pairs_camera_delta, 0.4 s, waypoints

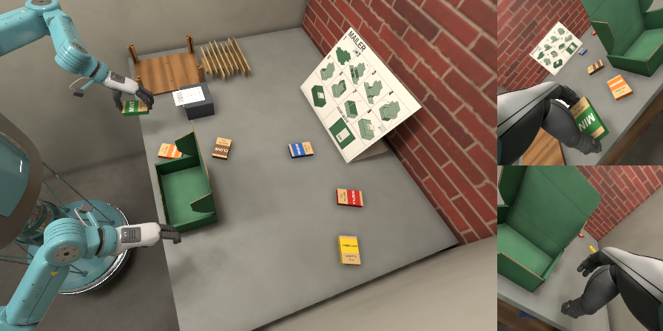R -233 197 682, 12 46 88, 97 -25 0, 66, tips 15 6 124, 22 87 125, 4 87 125. L -393 -205 901, -5 50 87, -99 11 -12, 80, tips 15 0 125, 21 -96 126, 4 -96 125. Base. Camera 1617, 5 -50 -87

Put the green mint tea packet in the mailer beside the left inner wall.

R: position x=+0 y=+0 z=+0 grip=+1 thumb thumb_x=+0 thumb_y=+0 thumb_z=+0 index index_x=+0 index_y=+0 index_z=+0 middle middle_x=+0 middle_y=+1 middle_z=+0 | L: position x=+14 y=+116 z=-91 rotation rx=+0.1 ry=-2.4 rz=-3.5 grip=-15 thumb thumb_x=+0 thumb_y=-7 thumb_z=+1 index index_x=+0 index_y=+4 index_z=+1 middle middle_x=+0 middle_y=+4 middle_z=+0 | base forward=+0 left=+0 turn_left=+0.0
